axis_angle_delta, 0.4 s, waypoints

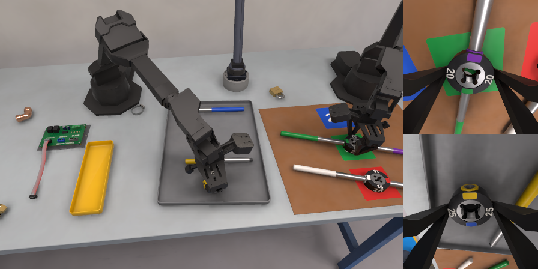R 458 -105 28, -3 18 -98, -97 -26 -1, 59. L 332 328 16, 1 -3 -100, 99 -12 1, 66. Camera 839 -132 647, -67 -1 -75, 2 100 -2

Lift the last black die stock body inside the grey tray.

right position: 0.7 0.8 4.1; rotation: -0.28 0.00 -0.96 0.9; gripper: 5.0
left position: 0.1 -0.1 0.1; rotation: -0.92 0.32 -0.23 0.2
